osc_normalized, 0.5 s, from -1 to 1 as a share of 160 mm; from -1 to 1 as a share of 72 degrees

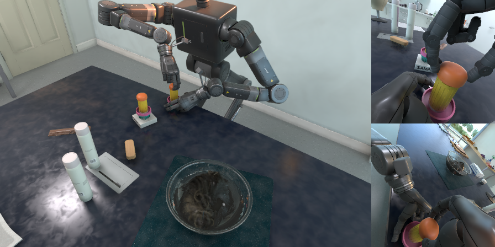R 343 64 120, 0 0 -100, 51 86 0, 38, tips 15 20 124, 23 73 125, 7 72 125, -10 43 56, -22 42 51. L 347 66 20, 2 -79 -61, -100 0 -3, 87, tips 15 4 124, 24 -97 126, 6 -97 125, -10 -40 66, -21 -39 59. Base. Camera 1103 758 765, -59 -48 -65, -64 77 1

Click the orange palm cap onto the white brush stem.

[-0.004, -0.002, -0.040, 0.000, 0.000, 0.000, 0.54, 0.015, 0.102, -0.066, -0.007, -0.065, -0.026, -0.007, -0.059, -0.023, 0.000, 0.000, 0.000, 0.000, 0.000, 0.000, -0.002, -0.001, 0.001, 0.000, 0.000, 0.000, -0.80, 0.000, 0.000, 0.000, 0.000, 0.000, 0.000, 0.000, 0.000, 0.000, 0.000, 0.000, 0.000, 0.000, 0.000, 0.000, 0.000, 0.000, 0.000]
